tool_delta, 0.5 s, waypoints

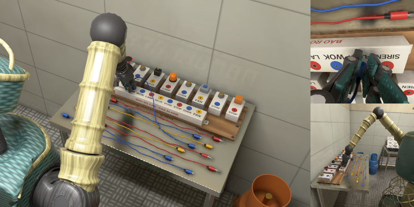R -78 1267 1321, 24 94 23, -69 0 72, 13. Base. Camera 2198, 3 72 69, 100 -4 0

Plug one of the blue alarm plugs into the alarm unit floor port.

R500500499500500500515 B500500500
